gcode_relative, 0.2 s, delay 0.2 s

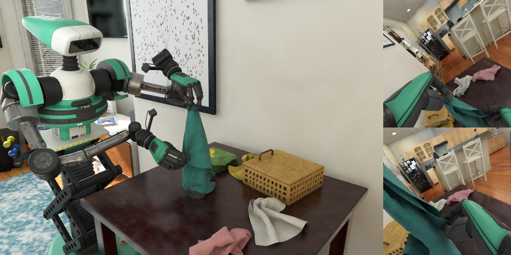R 573 126 898, 58 65 -48, 75 -66 2, 0, tips 16 43 122, 21 56 125, 4 55 124, -13 51 122, -27 53 109. L 578 157 1083, 26 -1 -97, -97 2 -26, 0, tips 4 -58 116, 19 -43 120, 3 -64 128, -13 -51 122, -27 -53 109. Camera 1264 -603 1352, -63 71 -32, 75 66 -3

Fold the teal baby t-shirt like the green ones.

T1 G91 G1 X-1.1 Y-17.2 Z12.6 A-2.3 B2.1 C3.9 S0.4
T2 G91 G1 X-3.4 Y1.4 Z1.2 A-0.1 B0.7 C-2.3 S0.0
